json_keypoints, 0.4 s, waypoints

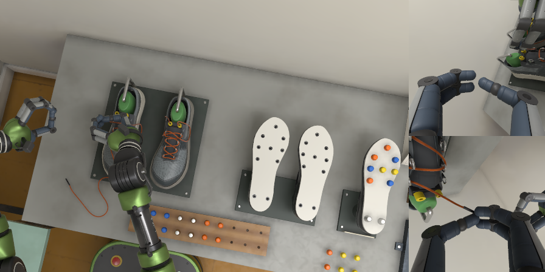R 646 140 189, 43 79 -44, -66 61 44, 0, tips 0 -5 129, 12 5 131, -12 4 130. L 645 253 254, 80 -59 -13, -39 -35 -85, 4, tips 0 11 129, 12 -10 131, -12 -11 131. Base. Camera 489 -206 1452, 13 4 -99, 19 -98 -1
{"right": {"points": [594.0, 45.8, 241.7, 652.7, 134.2, 184.8, 639.4, 146.4, 193.6], "thumb": [0.0, -4.5, 128.6], "index": [11.5, 5.1, 131.0], "middle": [-11.5, 4.5, 130.5]}, "left": {"points": [549.4, 323.2, 269.2, 640.6, 248.6, 243.5, 650.1, 257.1, 264.2], "thumb": [0.0, 11.1, 129.4], "index": [11.5, -10.2, 130.6], "middle": [-11.5, -10.5, 131.0]}, "base": [0.0, 0.0, 0.000]}

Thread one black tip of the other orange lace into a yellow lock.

{"right": {"points": [621.8, 28.3, 292.8, 641.8, 142.5, 260.2, 627.4, 147.0, 273.3], "thumb": [0.0, -3.4, 128.2], "index": [11.5, 2.4, 128.8], "middle": [-11.5, 2.4, 129.4]}, "left": {"points": [510.5, 313.5, 290.5, 607.4, 242.1, 283.3, 619.1, 261.1, 291.9], "thumb": [0.0, 10.7, 129.6], "index": [11.5, -10.3, 130.5], "middle": [-11.5, -10.6, 130.9]}}
